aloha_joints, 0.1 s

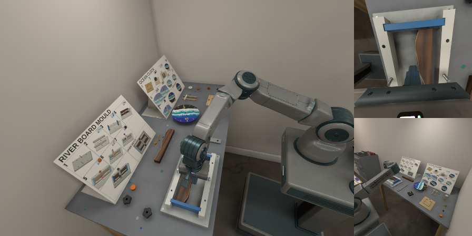R joints 3 69 75 88 113 -77 -17, 513 354 51, 0 0 -100, 99 12 0, 0. Torso joints 520. Base. Camera 384 656 704, 38 -65 -66, -90 -43 -9
[0.046, 1.200, 1.312, 1.535, 1.964, -1.341, -0.301, 0.00, 0.520, 0.000, 0.000, 0.000]

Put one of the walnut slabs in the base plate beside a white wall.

[0.037, 1.216, 1.298, 1.508, 1.956, -1.337, -0.320, 0.00, 0.520, 0.000, 0.000, 0.000]
